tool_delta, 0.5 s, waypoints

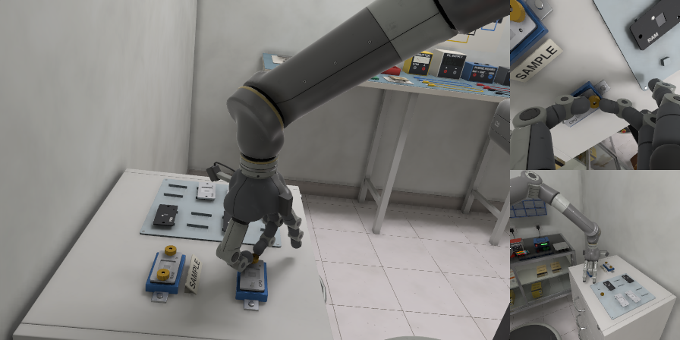R 47 436 609, 6 99 8, 62 -10 78, 12, tips 0 -19 157, 30 95 176, 0 16 159, -30 95 176. Camera 463, 5 40 91, 99 -12 0

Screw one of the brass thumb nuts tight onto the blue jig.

R500500500500500499488t500512493i500500500m500480488r500500500
